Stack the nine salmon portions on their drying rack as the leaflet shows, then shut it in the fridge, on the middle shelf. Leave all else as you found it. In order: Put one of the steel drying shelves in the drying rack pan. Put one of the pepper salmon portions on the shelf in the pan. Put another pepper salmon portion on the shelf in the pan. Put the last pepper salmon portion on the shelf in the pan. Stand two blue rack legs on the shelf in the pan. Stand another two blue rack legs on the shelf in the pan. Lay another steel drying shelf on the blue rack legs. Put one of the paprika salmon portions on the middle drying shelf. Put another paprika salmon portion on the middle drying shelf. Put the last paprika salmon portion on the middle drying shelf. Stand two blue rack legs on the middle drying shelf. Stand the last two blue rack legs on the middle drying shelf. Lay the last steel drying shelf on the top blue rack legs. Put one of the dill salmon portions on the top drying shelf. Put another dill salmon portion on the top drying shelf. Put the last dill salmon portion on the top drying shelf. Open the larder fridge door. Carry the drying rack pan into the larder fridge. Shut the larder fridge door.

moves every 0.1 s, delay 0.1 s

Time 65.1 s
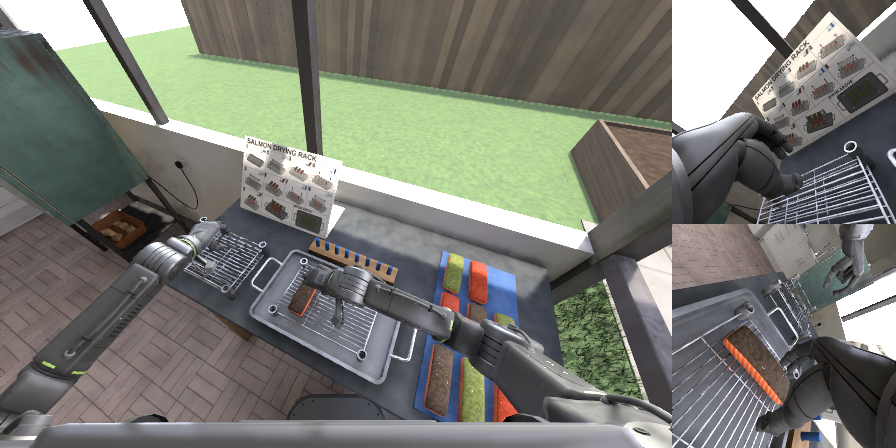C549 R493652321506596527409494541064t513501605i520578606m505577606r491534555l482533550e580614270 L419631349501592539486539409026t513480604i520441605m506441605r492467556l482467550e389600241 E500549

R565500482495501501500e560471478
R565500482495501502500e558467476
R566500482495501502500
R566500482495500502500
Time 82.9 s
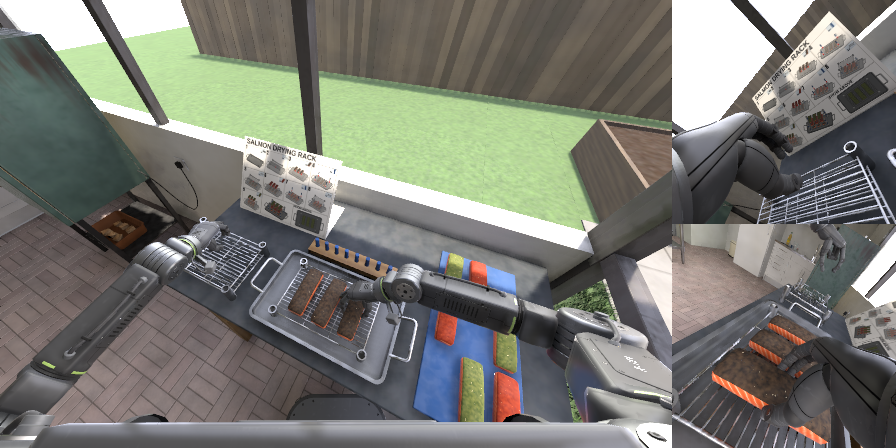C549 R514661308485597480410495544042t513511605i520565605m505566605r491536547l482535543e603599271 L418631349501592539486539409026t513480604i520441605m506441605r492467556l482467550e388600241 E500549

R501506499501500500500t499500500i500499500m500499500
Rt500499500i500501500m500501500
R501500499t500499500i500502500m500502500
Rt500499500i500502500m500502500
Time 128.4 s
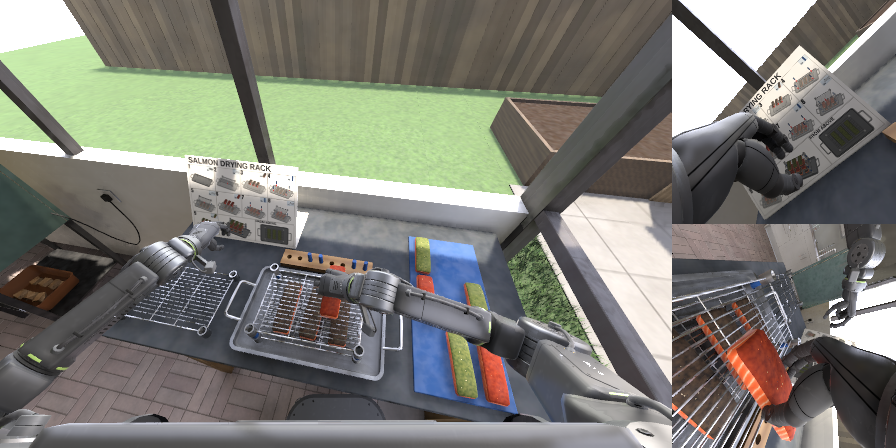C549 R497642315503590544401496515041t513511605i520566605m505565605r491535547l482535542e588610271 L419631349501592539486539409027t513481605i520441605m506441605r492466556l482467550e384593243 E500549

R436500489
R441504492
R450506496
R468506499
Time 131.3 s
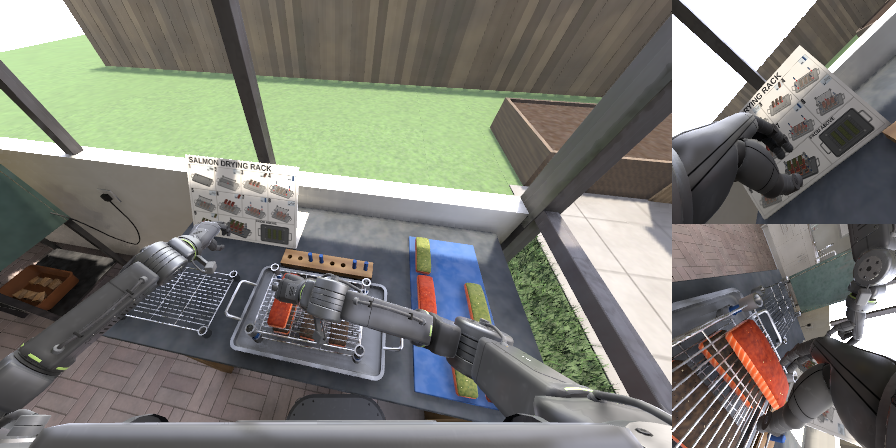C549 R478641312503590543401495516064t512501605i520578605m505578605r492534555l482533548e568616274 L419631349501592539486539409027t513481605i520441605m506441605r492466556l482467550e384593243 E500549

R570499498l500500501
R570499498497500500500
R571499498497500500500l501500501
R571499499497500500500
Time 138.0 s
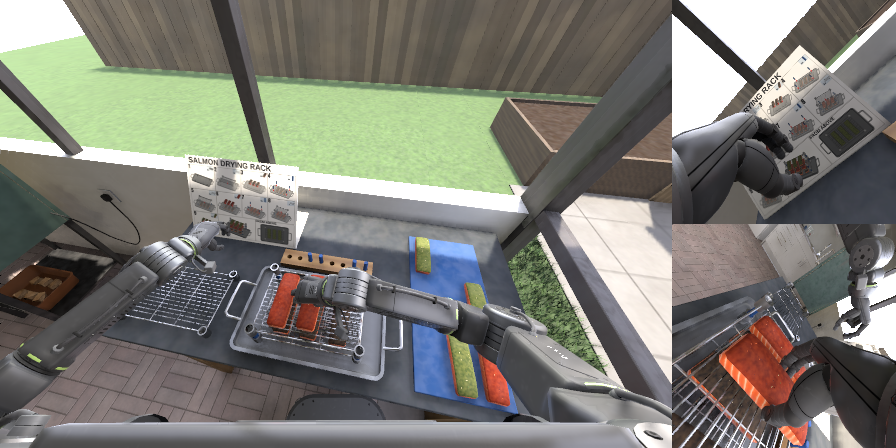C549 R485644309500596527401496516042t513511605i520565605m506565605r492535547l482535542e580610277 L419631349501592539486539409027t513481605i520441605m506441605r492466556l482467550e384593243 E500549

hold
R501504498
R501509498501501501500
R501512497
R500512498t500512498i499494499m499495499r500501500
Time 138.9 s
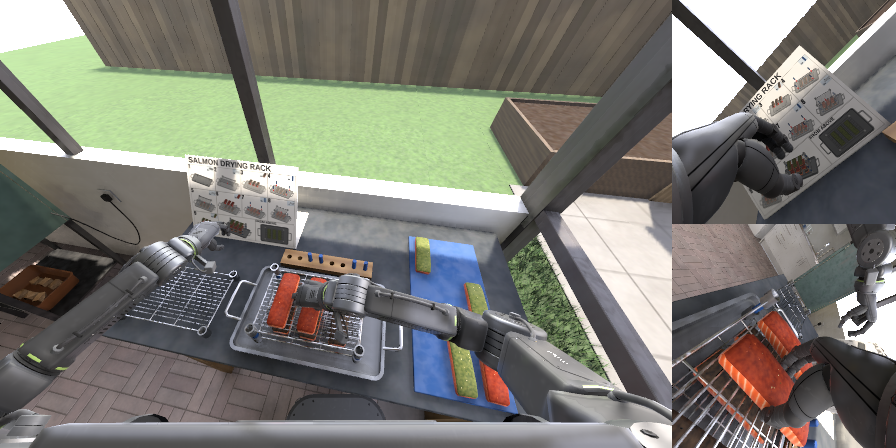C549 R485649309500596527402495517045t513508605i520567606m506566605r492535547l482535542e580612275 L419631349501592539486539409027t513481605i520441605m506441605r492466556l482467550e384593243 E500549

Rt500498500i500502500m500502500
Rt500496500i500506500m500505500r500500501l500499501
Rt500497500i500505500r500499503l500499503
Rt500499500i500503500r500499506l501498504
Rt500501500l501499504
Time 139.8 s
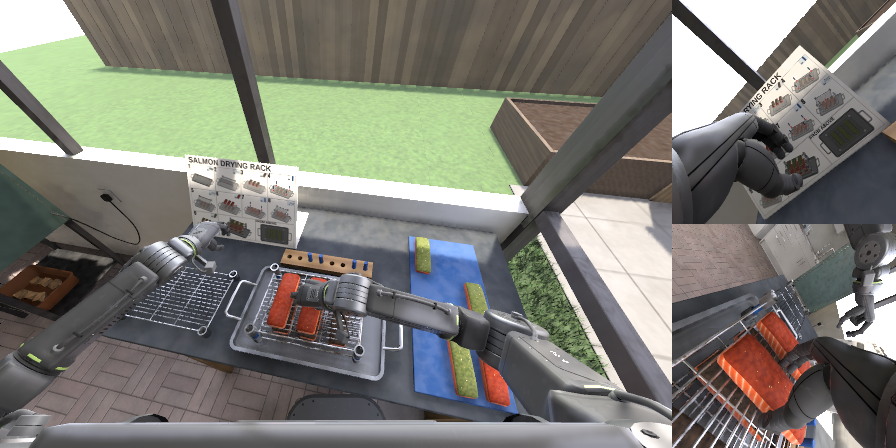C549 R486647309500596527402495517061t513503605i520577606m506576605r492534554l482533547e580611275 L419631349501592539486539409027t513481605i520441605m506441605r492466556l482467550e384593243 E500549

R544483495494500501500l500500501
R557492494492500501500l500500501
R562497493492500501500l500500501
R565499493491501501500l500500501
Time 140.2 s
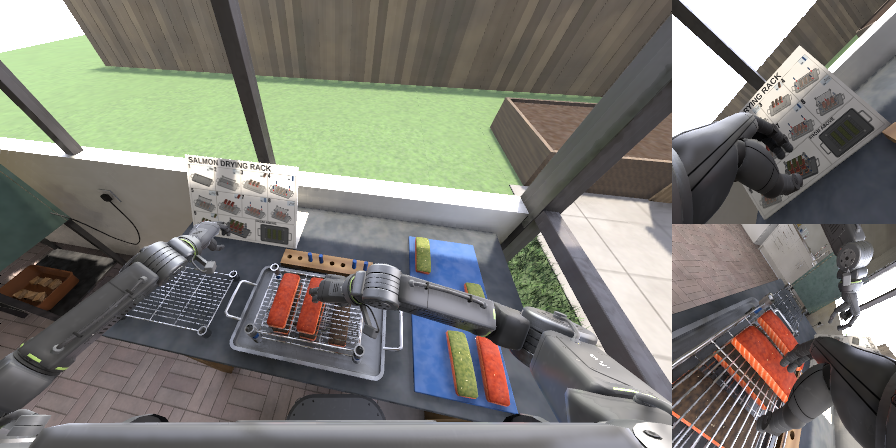C549 R501641307498598521402495518064t513501605i519577606m506578605r492534555l482533549e593605274 L419631349501592539486539409027t513481605i520441605m506441605r492466556l482467550e384593243 E500549

R565499493491501501500
R565499493491501502500
R565500492491500502500
R565501490491500502500
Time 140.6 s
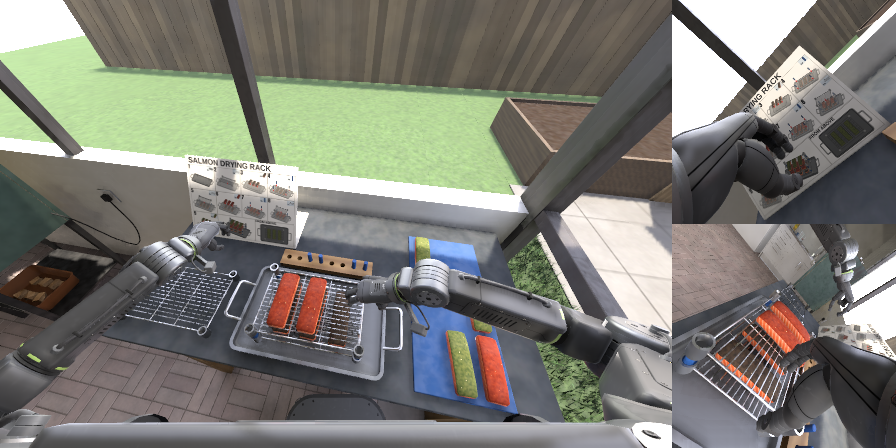C549 R523641304496599510402495519064t513501605i519577606m506578605r492534555l482533550e611593265 L419631349501592539486539409027t513481605i520441605m506441605r492466556l482467550e384593243 E500549

R564502488492501501500
R563504484492501501500
R561506481492501501500
R560508477492501501500
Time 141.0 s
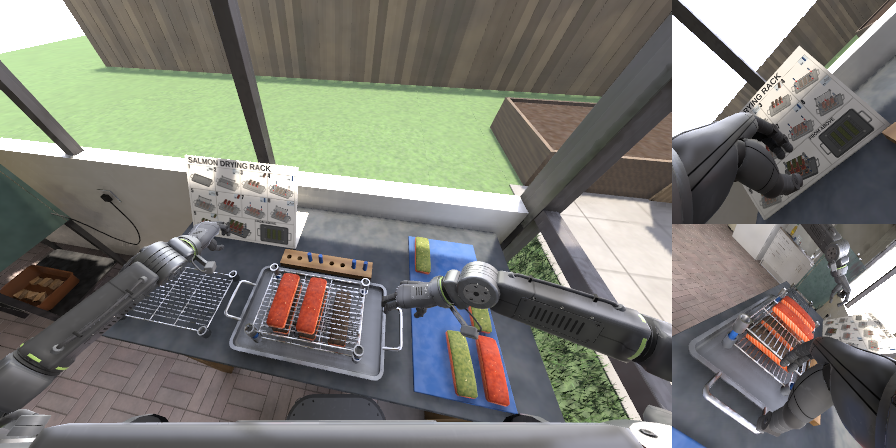C549 R545642299495600501402495520064t513501605i519577606m506578605r492534555l482533550e624577254 L419631349501592539486539409027t513481605i520441605m506441605r492466556l482467550e384593243 E500549

R559509475492501501500
R559510474492501502500
R558510474492500502500
R558510474492500501500
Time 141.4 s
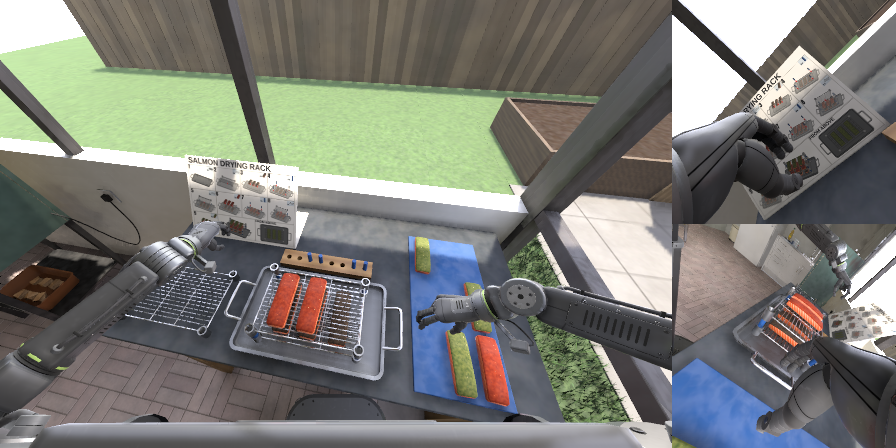C549 R566645291492599492402494521064t513501605i519577606m506578605r492534555l482533550e629564244 L419631349501592539486539409027t513481605i520441605m506441605r492466556l482467550e384593243 E500549

R558510473492500501500
R557510473492501501500
R556511473493501501500
R555517475494500501500
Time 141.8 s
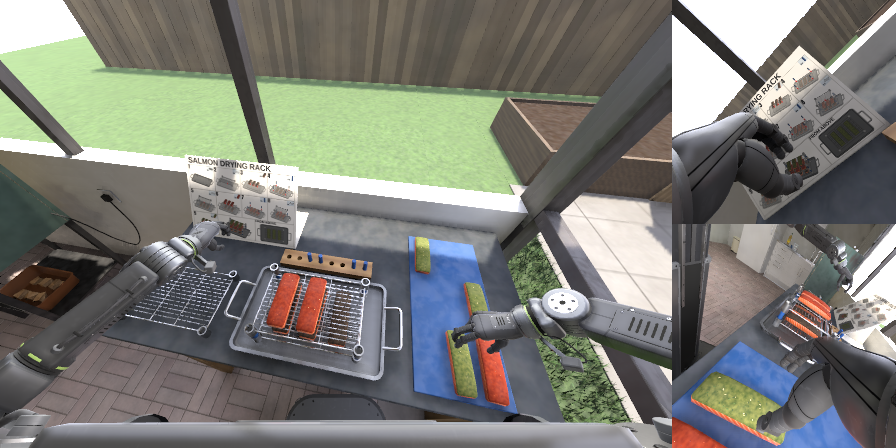C549 R586648281490598482403495523064t513501605i519577606m506578605r492534555l482533550e630555238 L419631350501592539486539409027t513481605i520441605m506441605r492466556l482467550e384593243 E500549

R550521477
R534517484
hold
R504503497
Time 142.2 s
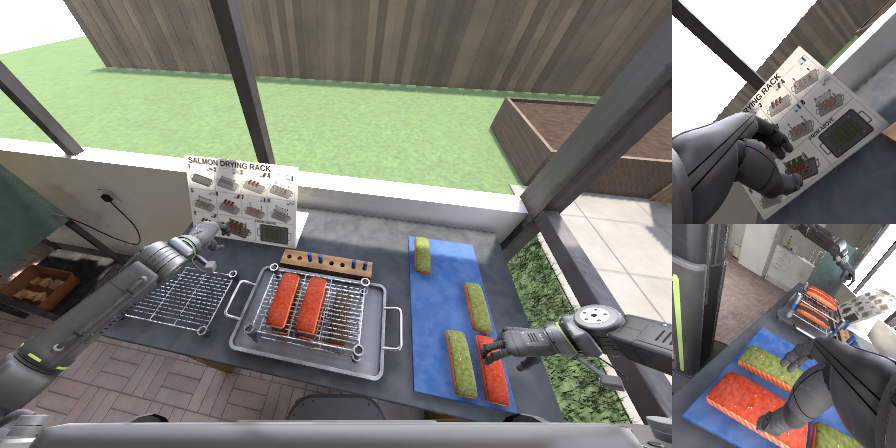C549 R601654274489597478403494523064t513501605i519577606m506578605r492534555l482533550e630555238 L419631350501592539486539409027t513481605i520441605m506441605r492466556l482467550e383593243 E500549

hold
hold
hold
hold
R499499499
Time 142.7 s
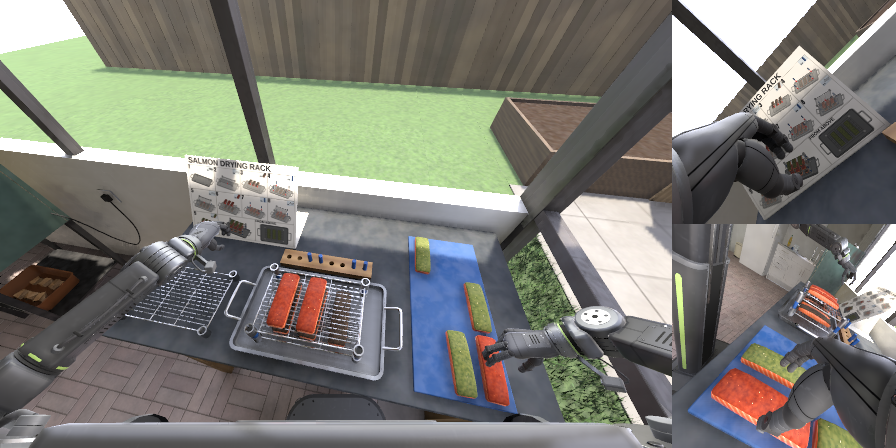C549 R602655274490597478403495523064t513501605i519577606m506578605r492534555l482533550e630555238 L419631350501592539486539409027t513481605i520441605m506441605r492466556l482467550e384593243 E500549

R498499499
hold
hold
hold
R499513499499500500500
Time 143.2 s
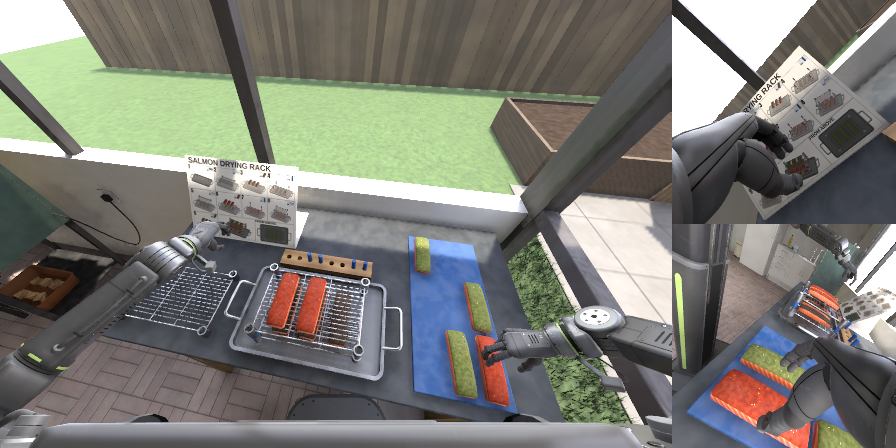C549 R602655274490597478403495523064t513501605i519577606m506578605r492534555l482533550e630555238 L419631350501592539486539409027t513481605i520441605m506441605r492466556l482467550e384593243 E500549

R499525500499499500500
R499534501499498500500
R499534501
R499524500
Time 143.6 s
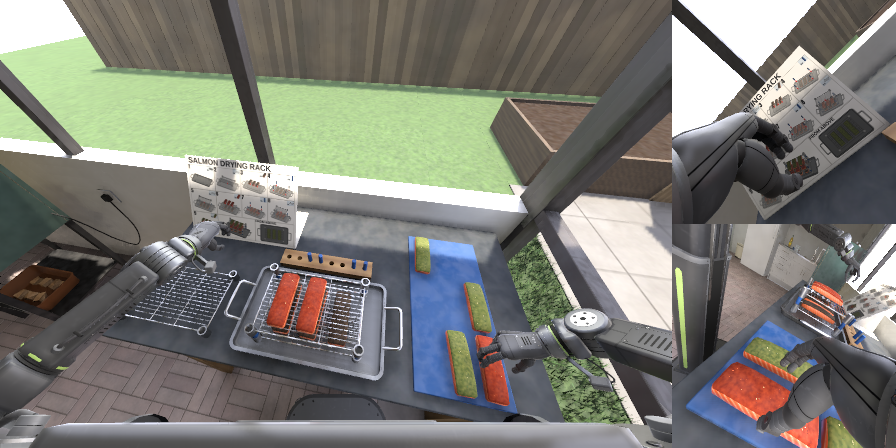C549 R601662274490597477403495522064t513501605i519577606m506578605r492534555l482533550e630562240 L419631350501592539486539409027t513481605i520441605m506441605r492466556l482467550e384593243 E500549

hold
hold
Rt500502500i500498500m500497500
Rt500507500i500493500m500492500
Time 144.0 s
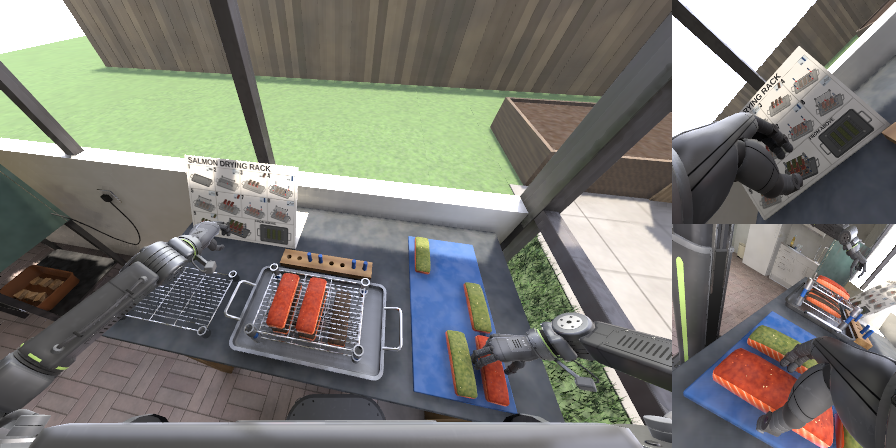C549 R601668274490597477402495521064t513501605i519577606m506578605r492534555l482533550e628567241 L419631349501592539486539409027t513481605i520441605m506441605r492466556l482467550e383593243 E500549

Rt500511500i500489500m500488500
Rt500511500i500489500m500488500
Rt500504500i500496500m500495500
Rt500501500m500499500
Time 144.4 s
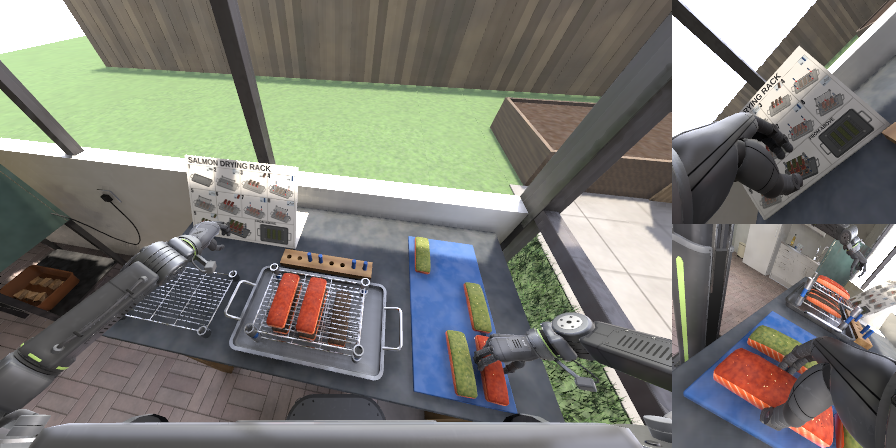C549 R601668275490597477402495521046t513509605i520568606m506567606r492534555l482533550e629567241 L419631349501592539486539409027t513481605i520441605m506441605r492466556l482467550e383593243 E500549

Rt500507499i500497499m500497498r499500499l500500499
Rt501513498i500494499m500494498r500500497l500500498
R500497499t501515498i500494499m499493498
R500480499t501516498i500492499m499491498l501500498
R498462500i499491499r500500498l501501498
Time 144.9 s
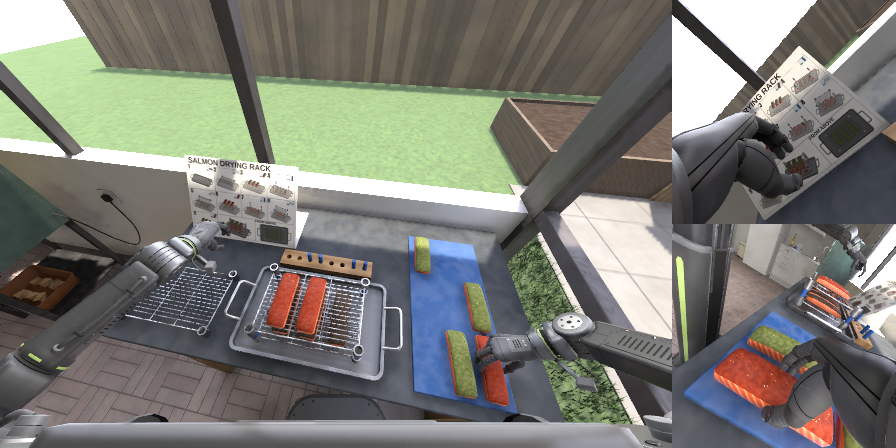C549 R601667274490597477402495521043t513511604i520567605m505566605r492534553l482533548e628567241 L419631349501592539486539409027t513481605i520441605m506441605r492466556l482467550e383593243 E500549

R491454504r500500498
R480457508r500500498l500500498
R466467516
R455477522500499501500t501516498m500492499r499500498l500500498
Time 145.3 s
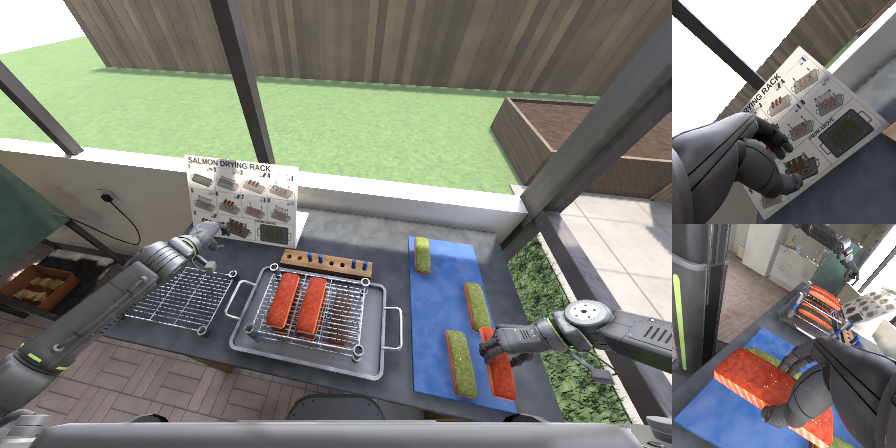C549 R597653277491597477402496521042t513511604i519565605m505565605r492534550l482534545e630557238 L419631350501592539486539409027t513481605i520441605m506441605r492466556l482467550e383593243 E500549

R447484526
R444487527
R442487527i500493499r500501499l500501499
R442487528e493528522
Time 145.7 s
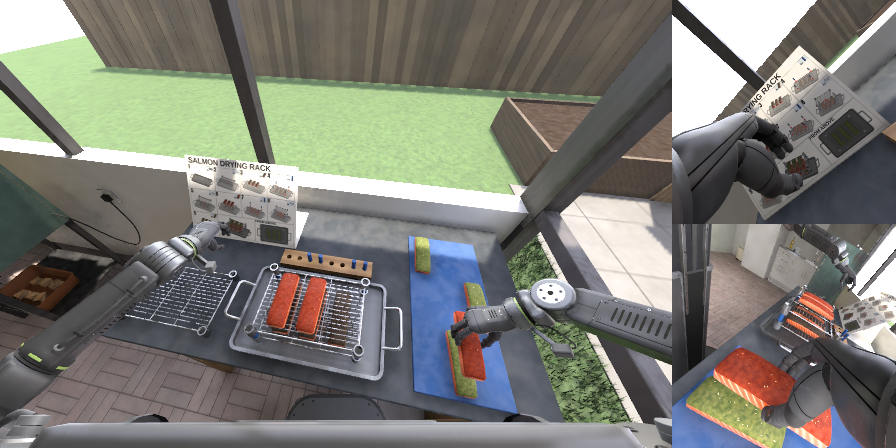C549 R579647286491597476402495520042t513510604i519565605m505565606r491534549l482534544e630560241 L419631349501592539486539409027t513481605i520441605m506441605r492466556l482467550e383593243 E500549

R442487527e490528528
R442488527e488529530
R441489524t500516498r500501499
R441491521
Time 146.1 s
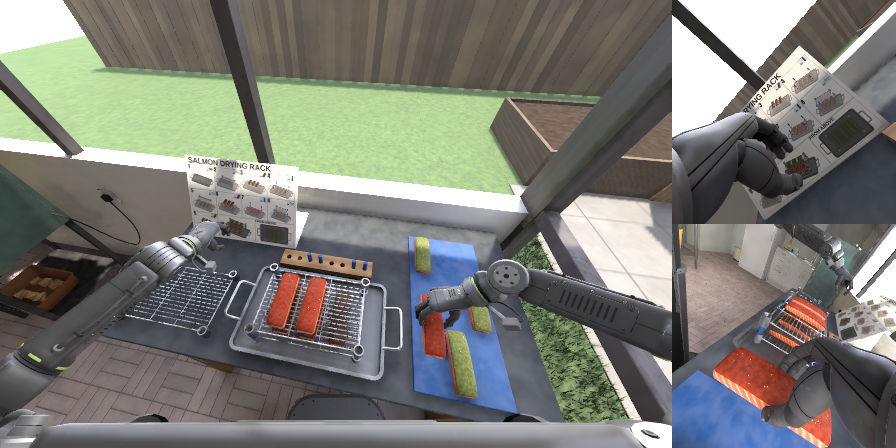C549 R559643296490597476402495520042t513510605i520565605m505565606r492535548l482535543e627570249 L419631349501592539486539409027t513481605i520441605m506441605r492466556l482467550e384593243 E500549

R440493516
R438495512
R437496508501500500500
R436498506
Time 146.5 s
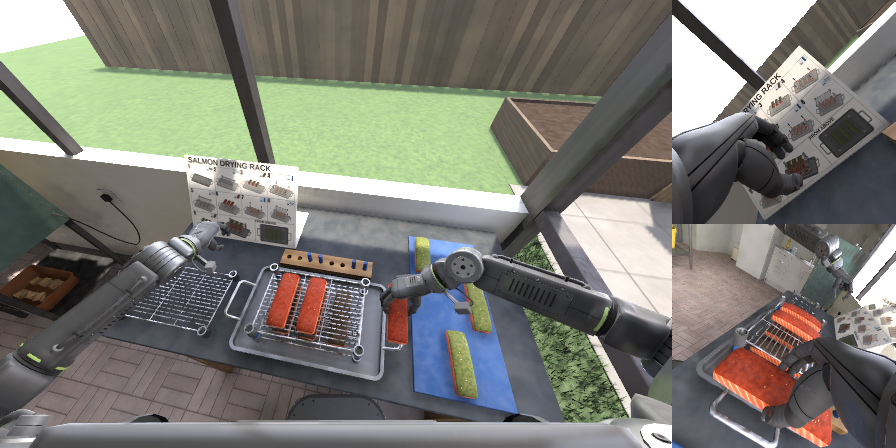C549 R537642302490597476402495520042t512511604i520565605m505565606r492535547l482535543e619581261 L419631349501592539486539409027t513481605i520441605m506441605r492466556l482467550e384593243 E500549

R437500504
R438501504e461524533
R443505504e461521530
R451507504
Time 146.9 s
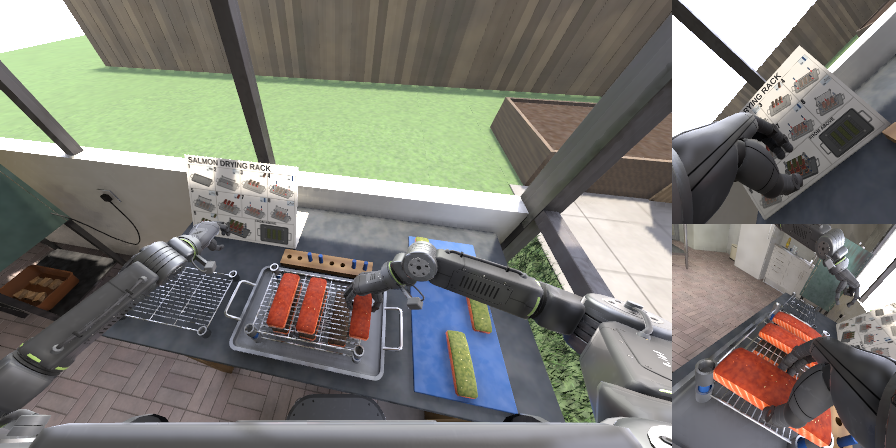C549 R515642304491597476402495520042t512511604i520565605m505565606r492535547l482535543e607591273 L419631349501592539486539409027t513481605i520441605m506441605r492466556l482467550e384593243 E500549

R468507502
R485503501
hold
Rt502516498m500492498r500501499
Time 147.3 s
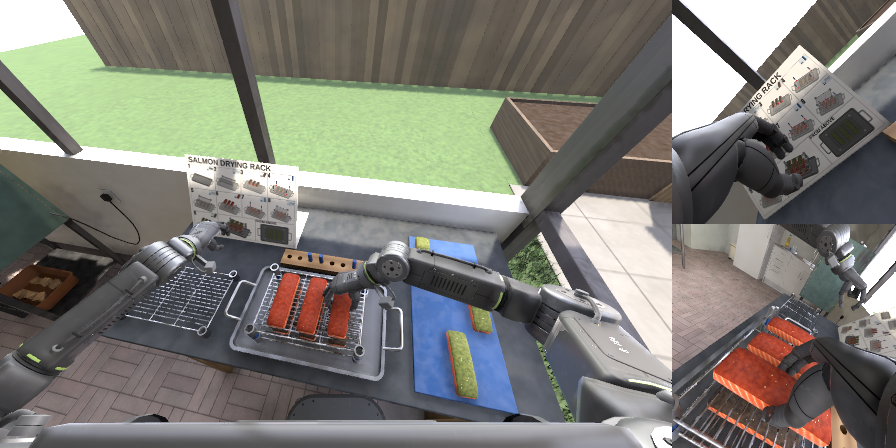C549 R504644305491597477402495520042t512511604i520565605m505565606r492535547l482535543e598596280 L419631349501592539486539409027t513481605i520441605m506441605r492466556l482467550e384593242 E500549

hold
hold
hold
R502500499
hold
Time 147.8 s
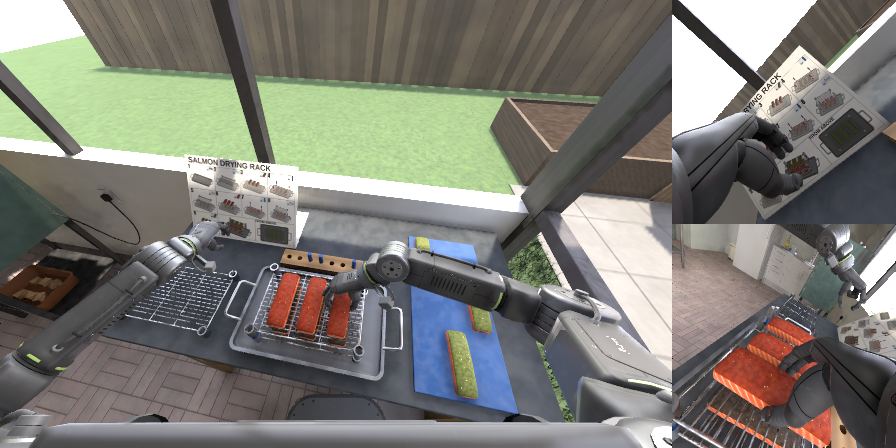C549 R504644305490597477402495520042t513510605i520565605m505565606r492536547l482535543e597596280 L419631349501592539486539409027t513481605i520441605m506441605r492466556l482467550e384593243 E500549

hold
hold
hold
R501503499
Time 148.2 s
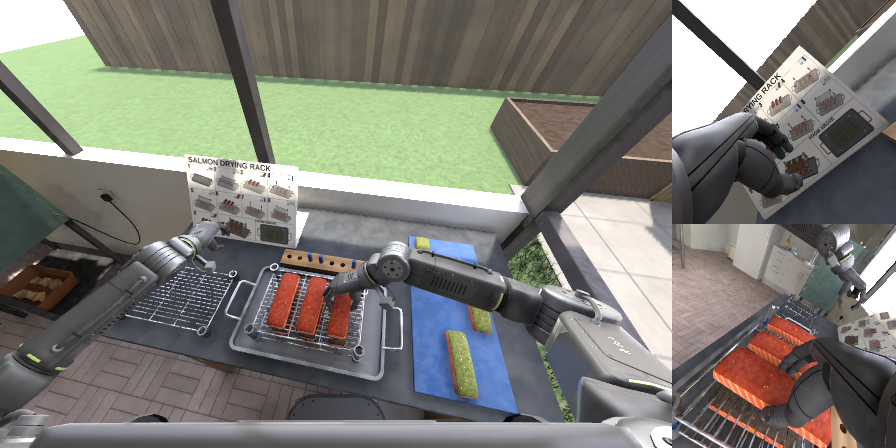C549 R505644305490597477402495520042t513510605i520565605m505565606r492536547l482535543e598596279 L419631349501592539486539409027t513481605i520441605m506441605r492466556l482467550e384593243 E500549

R501508499
R501512499
R501512499t501512498i499495499m500494498
R501508499t500504500i500498500m500498500
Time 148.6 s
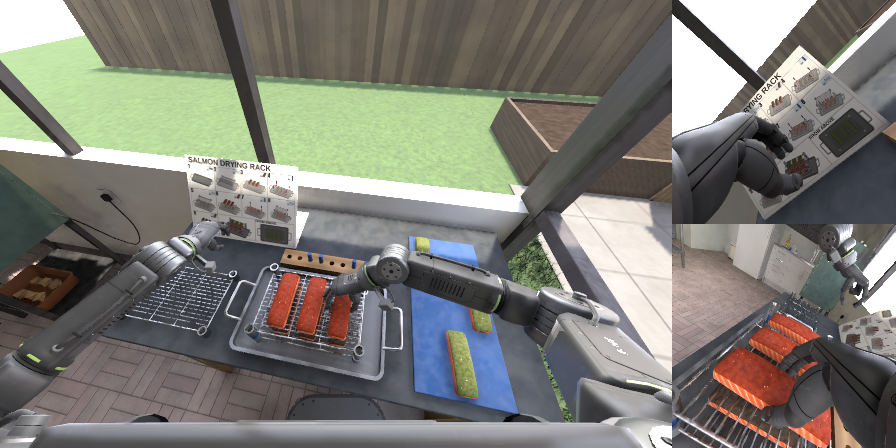C549 R505647305490597477402495520042t513510605i520565605m505565606r492536547l482535543e597597279 L419631349501592539486539409027t513481605i520441605m506441605r492466556l482467550e384593243 E500549

Rt500499500i500501500m500501500
Rt500499500i500501500m500501500
Rt500499500i500502500m500502500
Rt500498500i500502500m500502500
Rt500496500i500505500m500506500r500499501l500500501
Rt500497500l500499503
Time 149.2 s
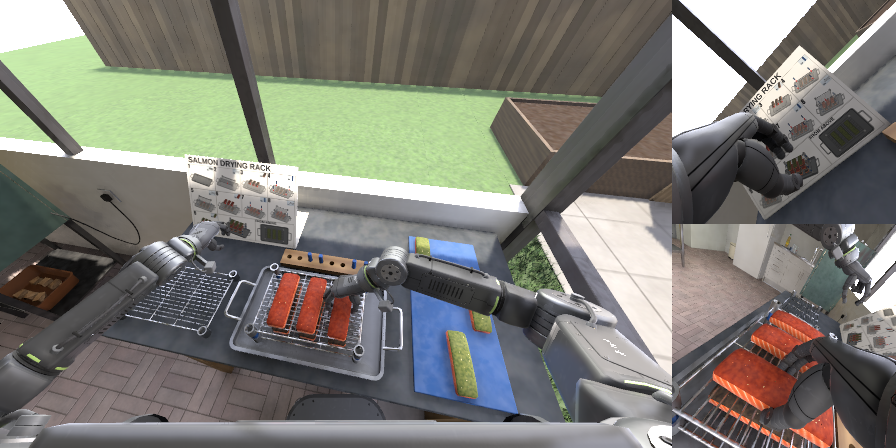C549 R505649306490597477402495520048t513507605i520568605m506568606r492536547l482535543e597598279 L419631349501592539486539409027t513481605i520441605m506441605r492466556l482467550e384593243 E500549

Rt500499500r500498505
Rt500501500m500501500r500499503l500499504
R501497499t500503500i500497500m500497500r500499507l501499505 L502499499
R503485502500501500500t500509500i500491500m500491500 L505499499
